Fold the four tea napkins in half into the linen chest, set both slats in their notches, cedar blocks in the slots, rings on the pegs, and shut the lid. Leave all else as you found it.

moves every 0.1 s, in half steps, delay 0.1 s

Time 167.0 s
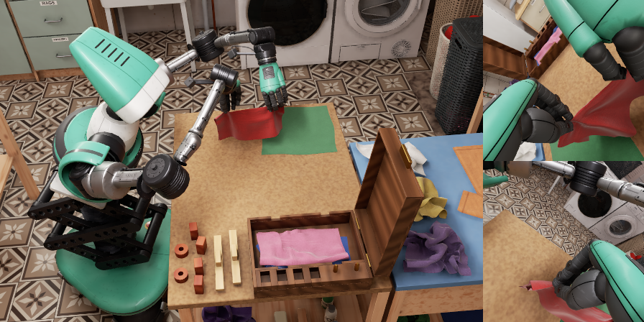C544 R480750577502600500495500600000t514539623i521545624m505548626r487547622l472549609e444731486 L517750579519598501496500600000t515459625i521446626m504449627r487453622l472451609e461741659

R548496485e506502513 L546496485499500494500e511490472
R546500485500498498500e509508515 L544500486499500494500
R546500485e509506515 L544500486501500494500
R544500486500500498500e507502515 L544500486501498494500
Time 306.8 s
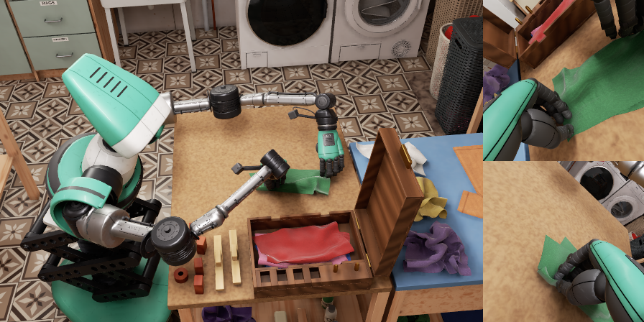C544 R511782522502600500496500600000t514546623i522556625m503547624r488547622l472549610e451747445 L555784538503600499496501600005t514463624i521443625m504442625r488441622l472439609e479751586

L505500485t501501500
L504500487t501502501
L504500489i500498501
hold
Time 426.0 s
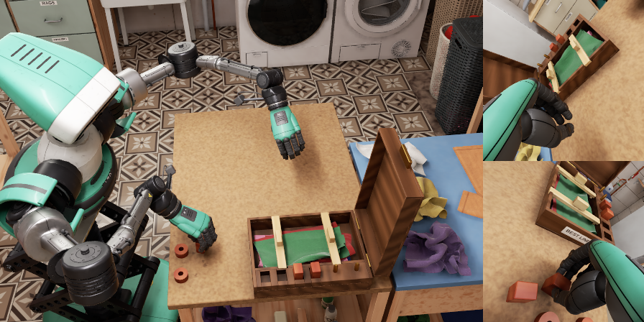C544 R463775469501600500598499481017t515532624i521564625m504564626r487558621l472560609e422701393 L525753527525597497489506599003t515462625i521444625m504444625r488443621l473441609e447719602

R520448488500498500500
R531448482500496500500
R540452476500494500500
R555464468500492500500
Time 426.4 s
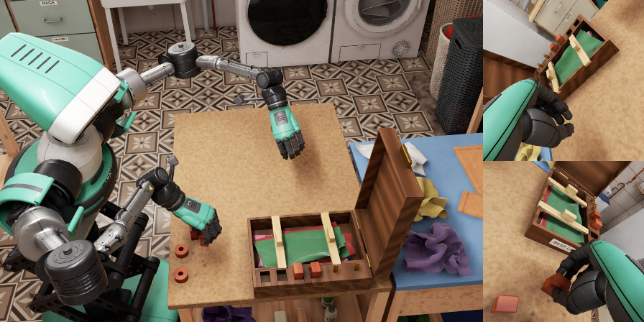C544 R468764466501600500598499482017t515532624i521564625m504564626r487558621l472560609e418697391 L525753527525597496489506599003t515462625i521444625m504444625r488443621l473441609e447719602

R564476462500490500500
R570482459500488500500e483506485
R574482458500488500500e491502494
R576484458500490498500
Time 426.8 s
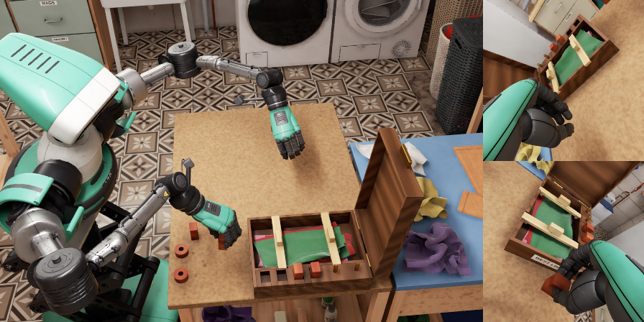C544 R484759457500600500600500491017t515532624i521564625m504564626r487558621l472560609e413698387 L525753527525597497489506599003t515462625i521444625m504444625r488443621l473441609e447719602

R574490458500490498500
R572496458500490500500
R570502459500490500500
R568504461500490498500e513510506
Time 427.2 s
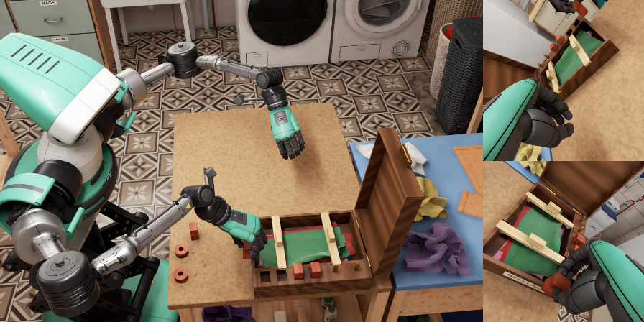C544 R497758449500600500600500498017t516532624i521564625m504564626r487558621l472560609e414700387 L525753527525597497489506599003t515462625i521444625m504444625r488443621l473441609e447719603

R565504464500490498500e516508509
R559506467500492498500e518508511
R552512470500492498500e518512511
R542516476500494498500
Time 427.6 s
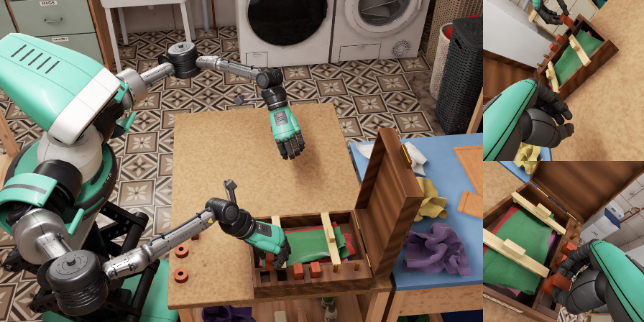C544 R512759441500600500600500506017t516532624i521564625m504564626r487558621l472560609e418703389 L525753527525597497489506599003t515462625i521444625m504444625r488443621l473441609e447719603

R531522482500496500500
R516514489
R506504497
R500498500500500498500
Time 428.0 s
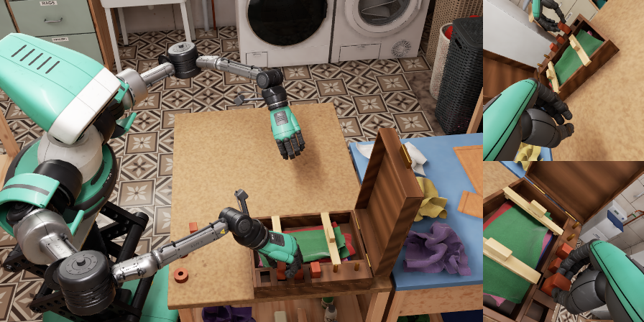C544 R516763438500600500600500508017t516532624i521564625m504564626r487558621l472560609e420705390 L525753527525597497489506599003t515462625i521444625m504444625r488443621l473441609e447719603

hold
hold
R500498502500496500500
R502500502500492500500
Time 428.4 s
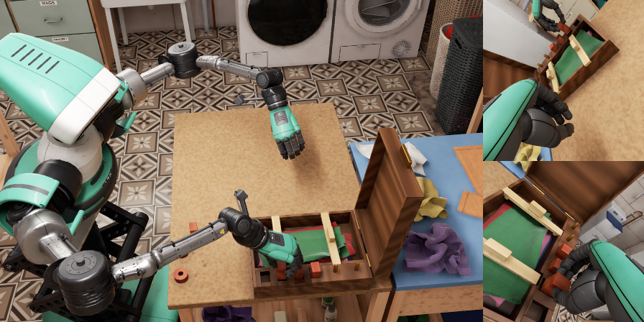C544 R517762438500600500600500509017t516532624i521564625m504564626r487558621l472560609e420705390 L525753527525597497489506599003t515462625i521444625m504444625r488443621l473441609e447719602

R502502502
R500504500500496500500
R498506500
R498508500
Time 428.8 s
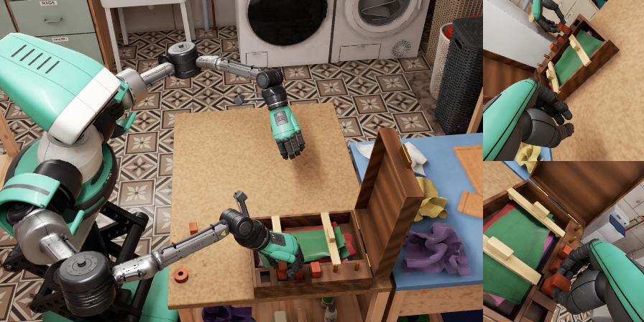C544 R517763438500600499599500512017t516532624i521564625m504564626r487558621l472560609e420705390 L525753527525597497489506599003t515462625i521444625m504444625r488443621l473441609e447719602

R498506500
R500504500
R500502500
hold
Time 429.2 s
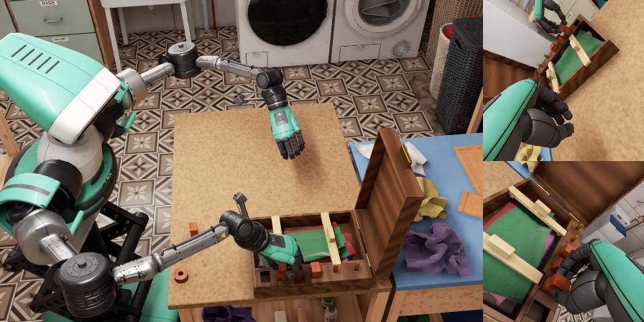C544 R517765438500600500599500512017t516532624i521564625m504564626r487558621l472560609e420706390 L525753527525597497489506599003t515462625i521444625m504444625r488443621l473441609e447719602

hold
R500502500
R500506500
R500506500
R500506500
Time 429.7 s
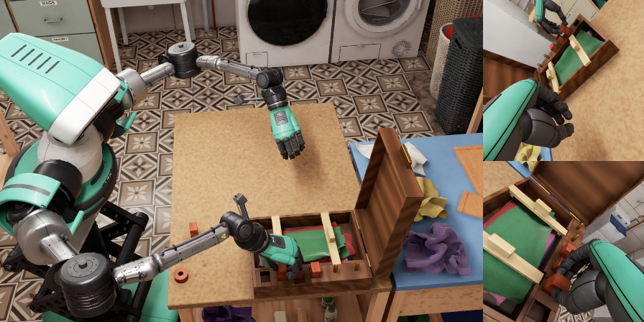C544 R517766438500600500599500512017t516532624i521564625m504564626r487558621l472560609e421706390 L525753527525597497489506599003t515462625i521444625m504444625r488443621l473441609e447719602

R498506500
R498506500t500514496
hold
R500502500
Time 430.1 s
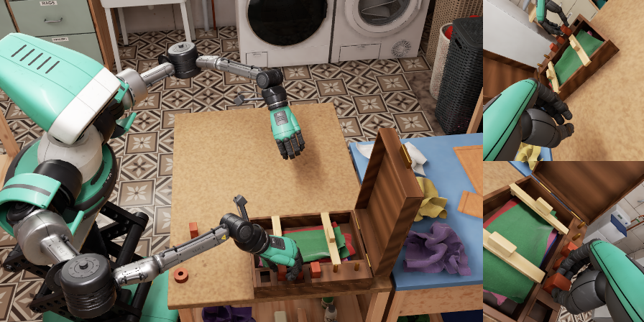C544 R517767438500600500599500512017t515532624i521564625m504563625r487558621l472560609e421707390 L525753527525597497489506599003t515462625i521444625m504444625r488443621l473441609e447719602

hold
hold
Rt501512497i500493498m500495499
Rt500504499i500498499m500498499
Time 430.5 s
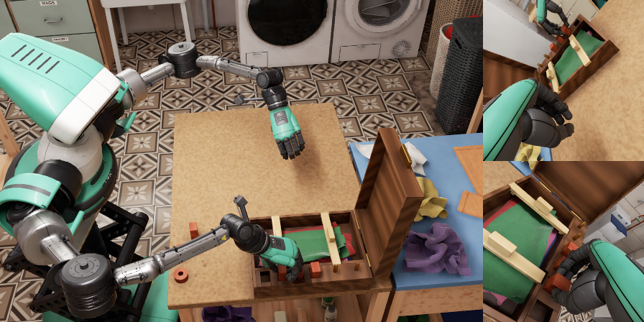C544 R517767438500600500599500512017t515531624i521564625m504563625r487558621l472560609e421707390 L525753527525597497489506599003t515462625i521444625m504444625r488443621l473441609e447719602

Rt500499500i500501500m500501500r500501500l500501500
Rt500499500i500501500r500502500l500502500
Rt500499500i500502500m500502500r500503500l500503500
Rt500498500i500503500m500503500r500503500l500503500
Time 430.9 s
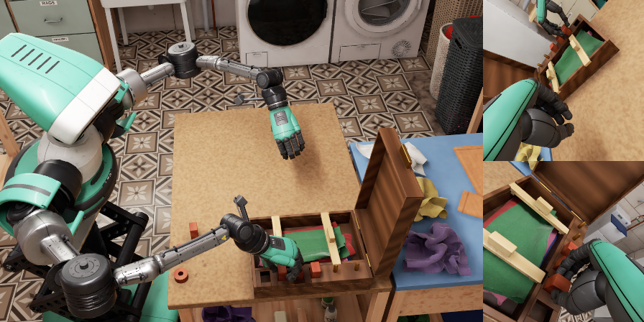C544 R517767438500600500599500512021t515529625i521565625m504565626r487560621l472562609e421707390 L525753527525597497489506599003t515462625i521444625m504444625r488443621l473441609e447719602

Rt500497500i500503500m500503500r500503500l500503500
Ri500501500m500503500
hold
Ri500499500m500502500
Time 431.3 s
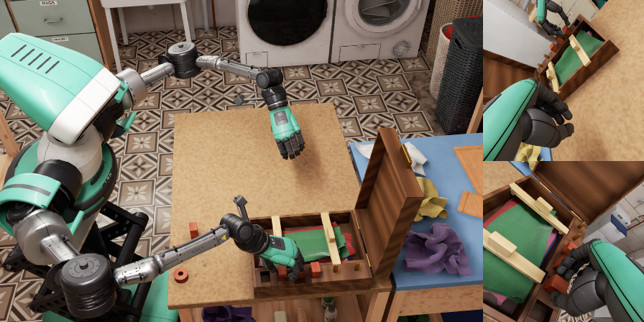C544 R517767438500600500599500512026t515527625i521568625m504567625r487563621l472565609e421707390 L525753527525597497489506599003t515462625i521444625m504444625r488443621l473441609e447719602

hold
R498498500
Rm500502500
R498496500
R500494500m500499500r500501500l500501500
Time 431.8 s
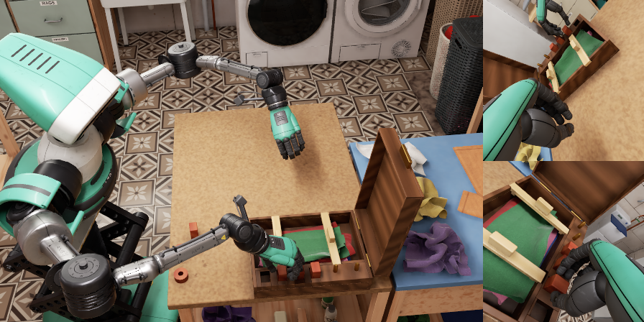C544 R517767438500600500599500512027t515526625i521567625m504569625r487563621l472565609e421707390 L525753527525597497489506599003t515462625i521444625m504444625r488443621l473441609e447719602

R500494500r500504500l500503500
Rr500504500l500505500
Rm500499500
Rl500502500
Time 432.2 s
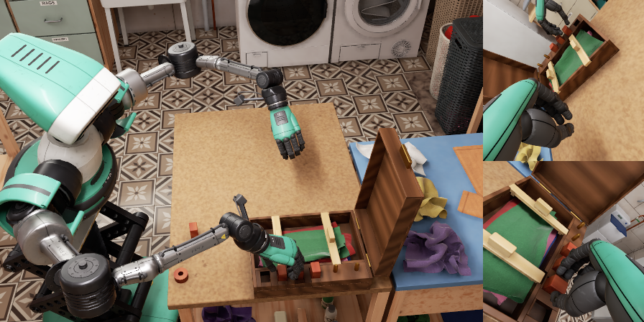C544 R517766438500600500599500512026t515526625i521567625m504568625r487566621l472568609e421707390 L525753527525597497489506599003t515462625i521444625m504444625r488443621l473441609e447719602

R498496500t500498500i500502500m500502500r500503500l500503500
R496482499t500494500i500506500m500506500r500507500l500506500
R492466501
R476468515500502500500e489482496
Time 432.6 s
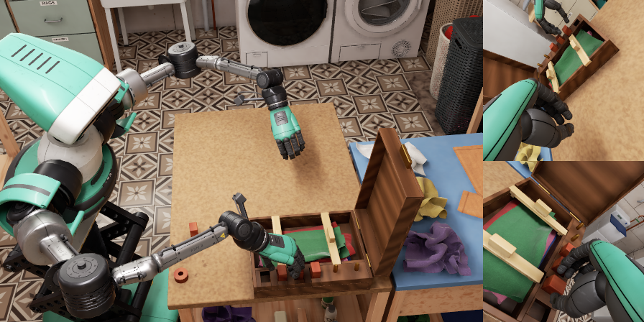C544 R516764438500600500599500512033t515523625i521571625m504572625r487572621l472574609e420706390 L525753527525597497489506599003t515462625i521444625m504444625r488443621l473441609e447719602

R460480528500504500500e484480493
R450486538500504500500e484484493
R445488543500504500500e482486491
R439492544e482486491
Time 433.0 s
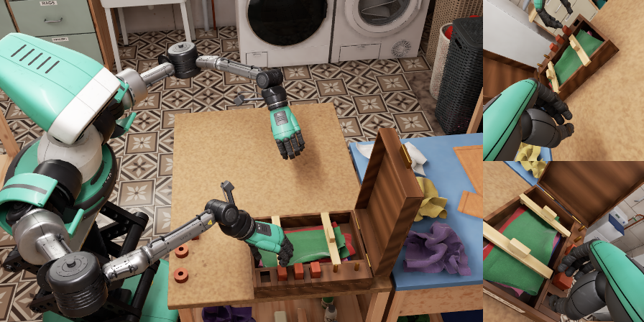C544 R506759446501600500600499509038t515521625i521573625m504574625r487574621l472576609e416702388 L525753527525597496489506599003t515462625i521444625m504444625r488443621l473441609e447719602

R435504544500500502500e486492492
R434506549500496502500e488496492
R430508549e491494496
R428512550500496502500e493494497
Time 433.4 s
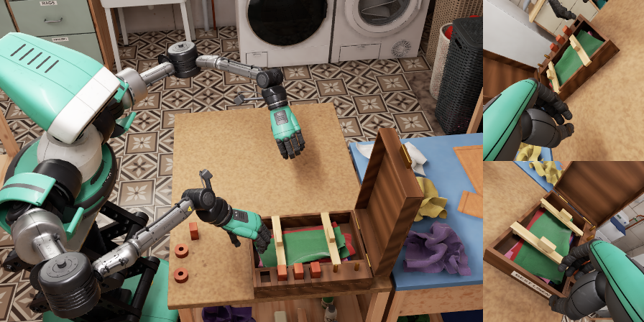C544 R494760454501600500599499511038t515521625i521573625m504574625r487574621l472576609e414701387 L525753527525597496489506599003t515462625i521444625m504444625r488443621l473441609e447719602

R430510549500496500500e498494502
R430508551500496500500e503492506
R430510549500496502500e508494509
R432508549500496502500e510492510
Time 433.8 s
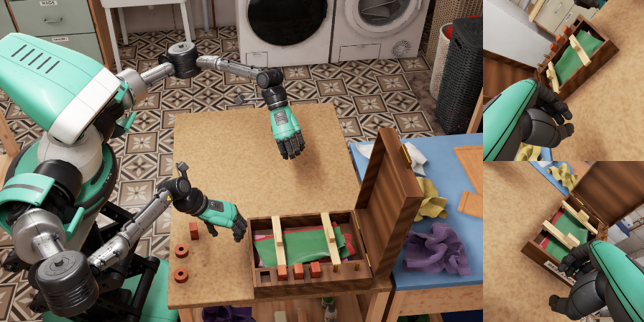C544 R477762466501600500599499513038t515521625i521573625m504574625r487574621l472576609e414699387 L525753527525597497489506599003t515462625i521444625m504444625r488443621l473441609e447719602

R433510547e515492516
R439512544500496500500e517494515
R442516541e519492517
R448522538500496502500
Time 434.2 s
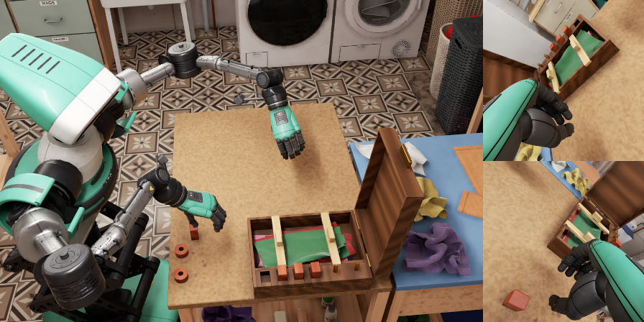C544 R464765476501600500599499515038t515521625i521573625m504574625r487574621l472576609e417698390 L525753527525597497489506599003t515462625i521444625m504444625r488443621l473441609e447719602

R455524533
R468528524
R480528514
R491518506
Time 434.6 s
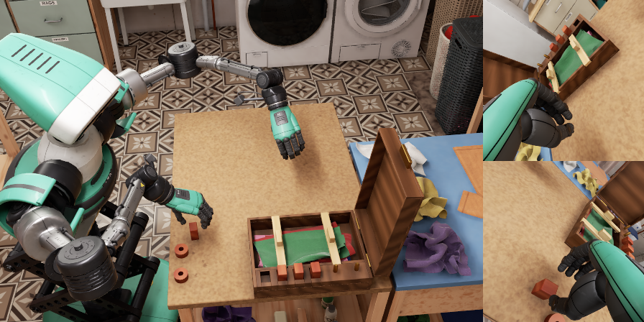C544 R457770481500600500599500516038t515521625i521573625m504574625r487574621l472576609e422699394 L525753527525597497489506599003t515462625i521444625m504444625r488443621l473441609e447719602

hold
hold
hold
R500504500
R500510500
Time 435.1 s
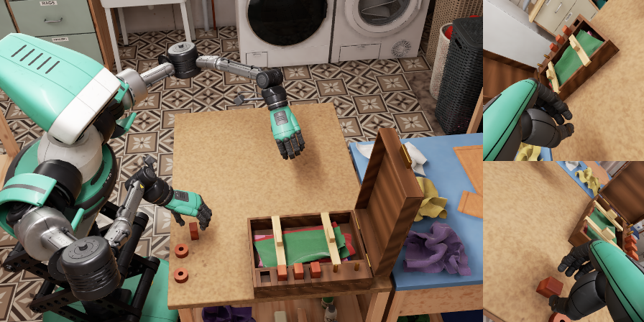C544 R456771481500600500599500517038t515521625i521573625m504574625r487574621l472576609e423699395 L525753527525597497489506599003t515462625i521444625m504444625r488443621l473441609e447719602

R500514500
R500516500
R500516500
R500516500
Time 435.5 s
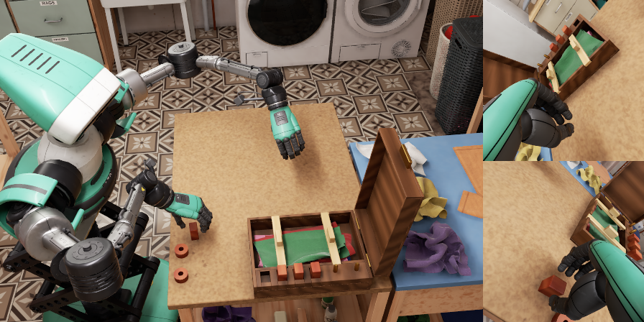C544 R457775481500600500599500517038t515521625i521573625m504574625r487574621l472576609e424701395 L525753527525597497489506599003t515462625i521444625m504444625r488443621l473441609e447719602

R500514500e505504505
R500512498e503502506
R500506500e503502504
Re500498500
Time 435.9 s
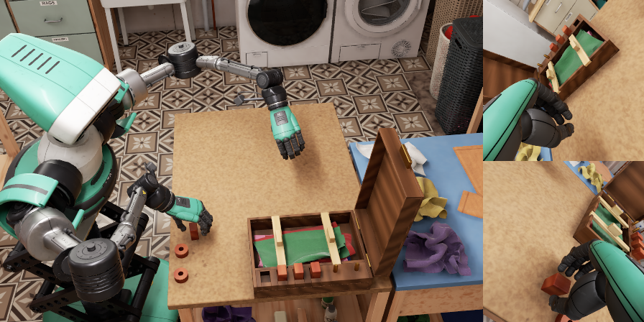C544 R457777481500600500599500517038t515521625i521573625m504574625r487574621l472576609e425702396 L525753527525597497489506599003t515462625i521444625m504444625r488443621l473441609e447719602

hold
hold
hold
hold
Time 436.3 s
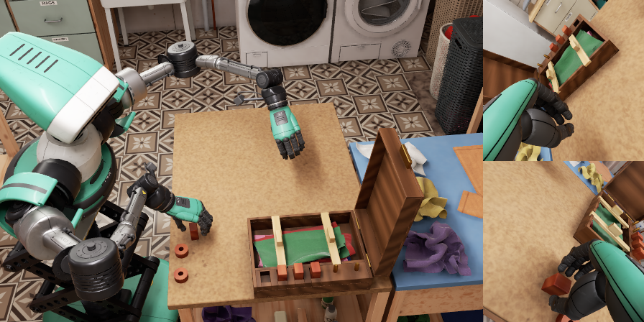C544 R456778481500600500599500517038t515521625i521573625m504574625r487574621l472576609e425701396 L524753527525597497489506599003t515462625i521444625m504444625r488443621l473441609e447719602

Rt500507500i500495500m500495500r500496500l500495500
hold
Rt500506500i500495500m500495500r500496500l500495500
Rt500505500i500495500m500495500r500496500l500495500
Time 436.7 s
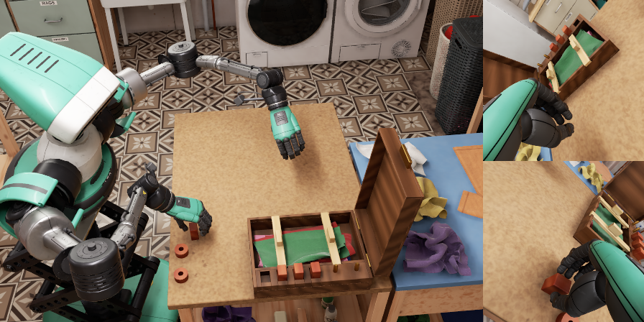C544 R457778481500600500599500517027t515526625i521569625m504569625r487571621l472571609e425702396 L525753527525597497489506599003t515462625i521444625m504444625r488443621l473441609e447719602

Rt500505500i500495500m500495500r500496500l500495500
Rt500505500i500495500m500495500r500496500l500495500
Rt500501500m500495500r500496500l500494500
Rt500505498m500499499r500493500
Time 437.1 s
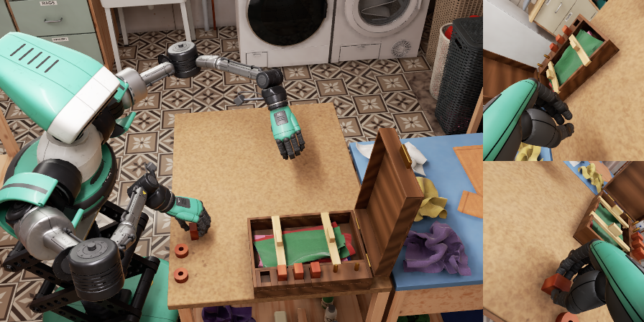C544 R457777481500600500599500517019t515530625i521564626m504564626r487565621l472564609e425701396 L525753527525597497489506599003t515462625i521444625m504444625r488443621l473441609e447719602

Rt501512496i499495498m500498498
Rt502519494i499492497m500497498
hold
Rt501516495i500490497m500495498
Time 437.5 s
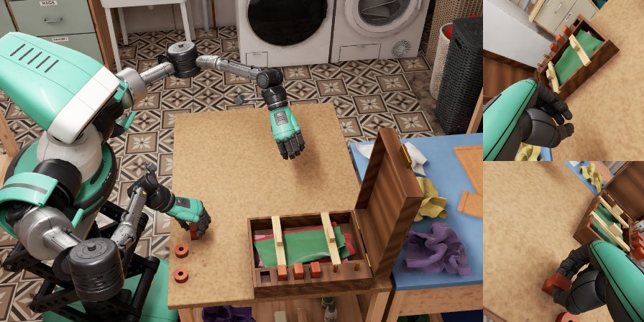C544 R457778481500600500599500517017t515533624i521565625m504565625r487559621l472562609e425702396 L525753527525597497489506599003t515462625i521444625m504444625r488443621l473441609e447719602

Rt501515495
hold
hold
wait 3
R498482500
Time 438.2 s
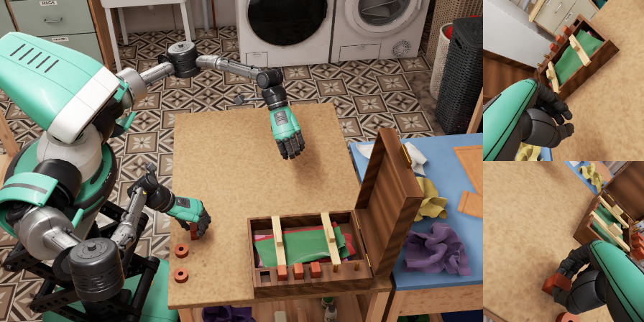C544 R457778481500600500599500517017t515533624i521564625m504565625r487559621l472562609e425702396 L525753527525597497489506599003t515462625i521444625m504444625r488443621l473441609e447719602

R500464498
R507454493
R514452487
R523448480500502500500
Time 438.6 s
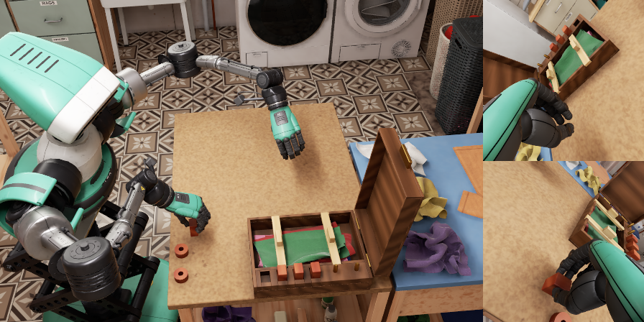C544 R457772481500600500599500516017t515533624i521564625m504565625r487559621l472562609e422699394 L525753527525597496489506599003t515462625i521444625m504444625r488443621l473441609e447719602

R531450472
R544462462500502500500e465492474
R553476454500502500500
R558482449500504500500
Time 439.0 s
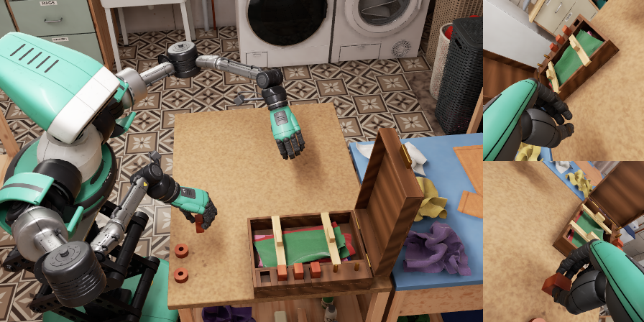C544 R465762473500600500599500515017t515533624i521564625m504565625r487559621l472562609e414697388 L525753527525597496489506599003t515462625i521444625m504444625r488443621l473441609e447719602

R559484446
R559484446500504498500
R561484446e486506490
R561490446500504500500e490506492
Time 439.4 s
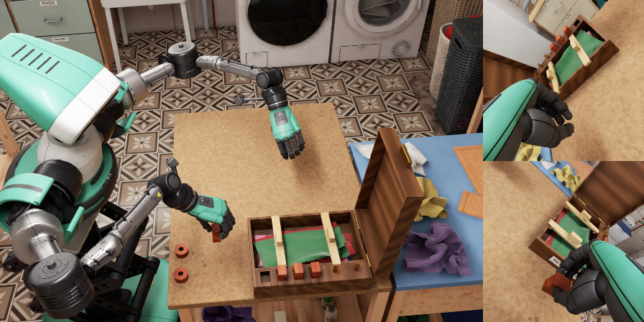C544 R476759464500600500599500513017t515533624i521564625m504565625r487559621l472562609e411699385 L525753527525597497489506599003t515462625i521444625m504444625r488443621l473441609e447719603

R561498446e495510493
R559502446e497506496
R558504449500504498500e504510499
R554502451e507506503
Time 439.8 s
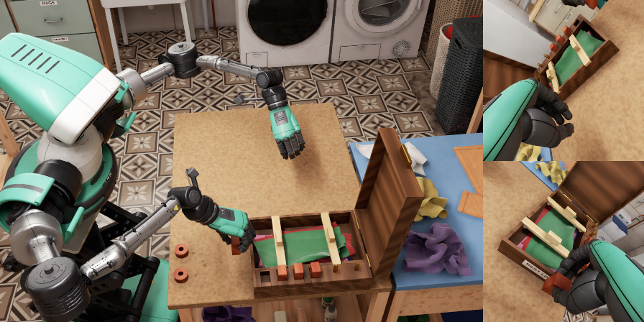C544 R491758451500600500599500511017t515533624i521564625m504565625r487559621l472562609e410701384 L525753527525597497489506599003t515462625i521444625m504444625r488443621l473441609e447719603

R551502454e509506504
R545506459500502498500
R542512464500504500500
R535516469
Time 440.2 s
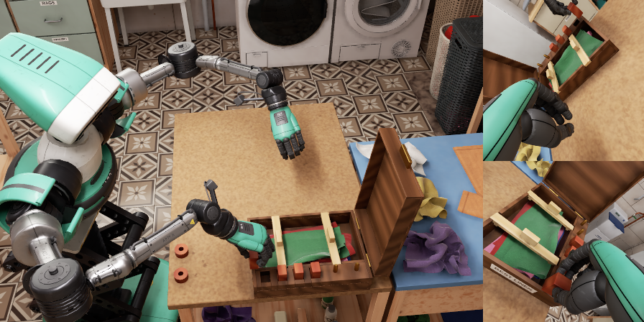C544 R501759441500600500600500509017t515533624i521564625m504565625r487559621l472562609e412703384 L525753527525597497489506599003t515462625i521444625m504444625r488443621l473441609e447719602

R526520477
R514512487
hold
hold
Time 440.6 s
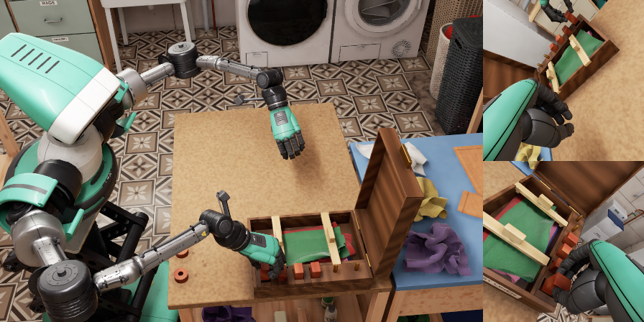C544 R506763437500600500600500508017t515533624i521564625m504565625r487559621l472562609e413704385 L525753527525597497489506599003t515462625i521444625m504444625r488443621l473441609e447719602

hold
R500500502500502498500
R500500502500504498500
R500502502
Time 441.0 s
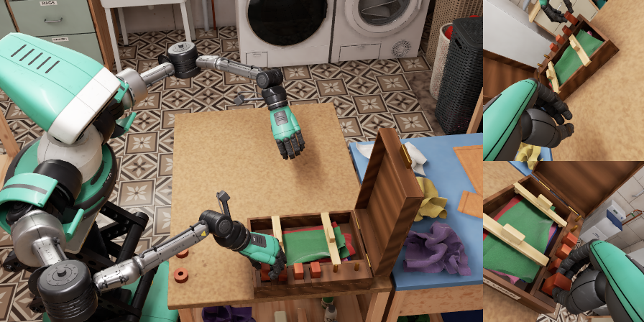C544 R506763438501600500600499507017t515533624i521564625m504565625r487559621l472562609e413704385 L525753527525597497489506599003t515462625i521444625m504444625r488443621l473441609e447719602

R500504500
R500506500
R500508500t501514496i499489497m500494498
R500508500
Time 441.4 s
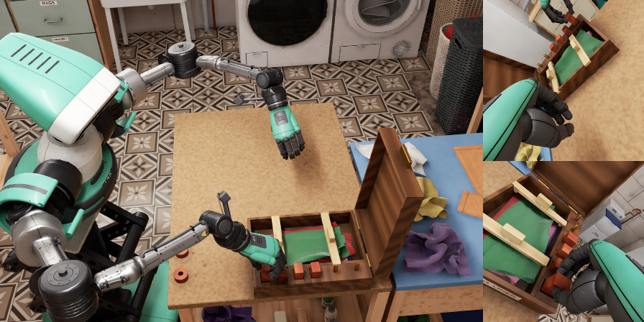C544 R506764438501600500600499506017t515533624i521564625m504565625r487559621l472562609e413705385 L525753527525597497489506599003t515462625i521444625m504444625r488443621l473441609e447719602

R498506500
hold
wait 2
R500502500
R500504500
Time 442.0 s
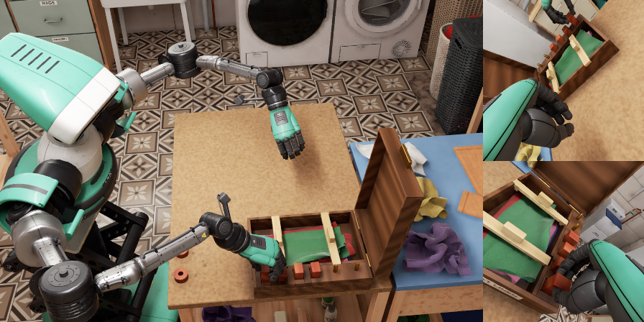C544 R506765438501600500600499506017t515532624i521564625m504564625r487559621l472562609e413705385 L525753527525597497489506599003t515462625i521444625m504444625r488443621l473441609e447719602

R500506500
R500506500
R500506500
R500506500
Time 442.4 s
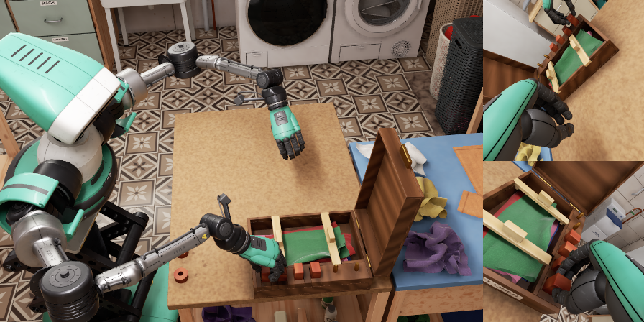C544 R506766438501600500600499506017t515532624i521564625m504564625r487559621l472562609e414706385 L525753527525597497489506599003t515462625i521444625m504444625r488443621l473441609e447719602

hold
hold
hold
Rt500508498i500495498m500498499
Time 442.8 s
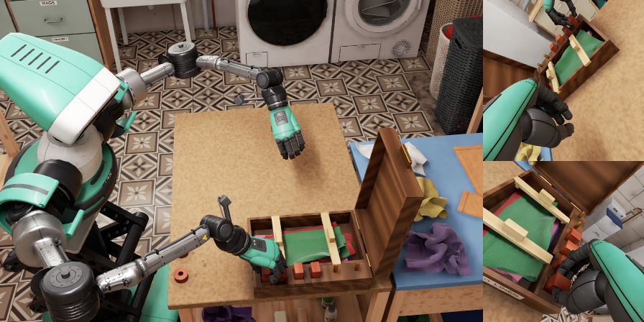C544 R506767438501600500600499506017t515532624i521564625m504564625r487559621l472562609e414706385 L525753527525597497489506599003t515462625i521444625m504444625r488443621l473441609e447719602

Rt500501500i500499500m500499500
Rt500499500i500501500m500501500r500501500l500501500
Rt500499500i500502500m500502500r500502500l500502500
Rt500498500i500502500m500503500r500503500l500503500
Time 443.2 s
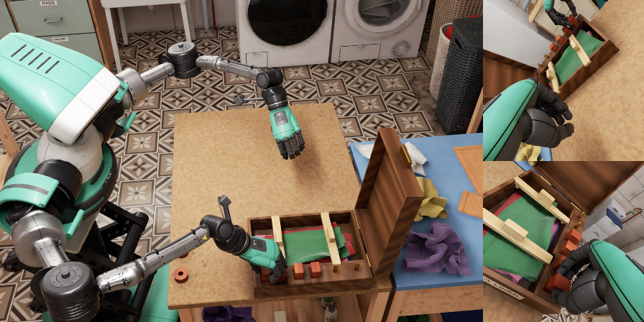C544 R506767438501600500600499506020t515530625i521565626m504565625r487560621l472562609e414706385 L525753527525597497489506599003t515462625i521444625m504444625r488443621l473441609e447719602

Rt500498500i500503500m500503500r500504500l500504500
Rt500497500i500502500
Ri500501500
hold
